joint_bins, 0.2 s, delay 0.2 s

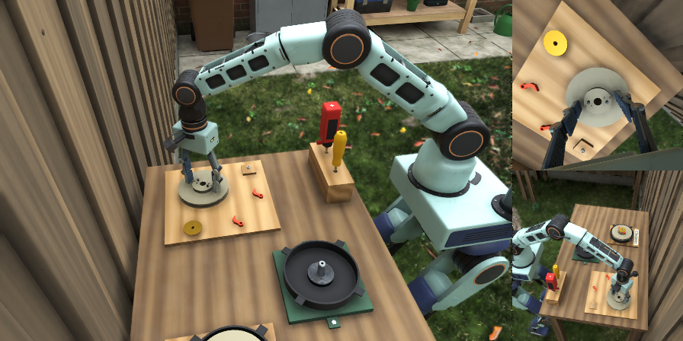R joints 11 48 -5 68 4 64 -71, 630 -146 910, 0 0 -100, 81 -58 0, 76. Torso joints 320. Base. Camera 609 643 1603, -12 -75 -65, -99 17 -1

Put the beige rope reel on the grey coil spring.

128 128 128 128 128 128 128 83 128 128 128 128
